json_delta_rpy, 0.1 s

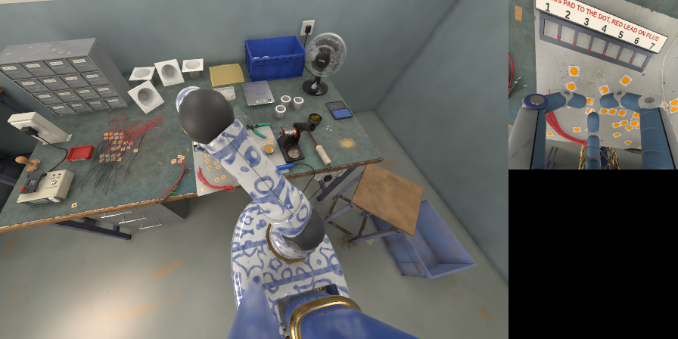R 500 225 810, -1 -1 -100, -24 -97 1, 23, tips 0 -20 132, 17 10 132, -17 10 133. Base. Camera 4 137 1481, 48 -11 -87, -22 -98 0

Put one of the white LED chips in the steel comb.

{"arm": {"position": {"x": 1.0, "y": 1.5, "z": -6.3}, "rotation": {"roll": -0.2, "pitch": -0.1, "yaw": -4.7}}}
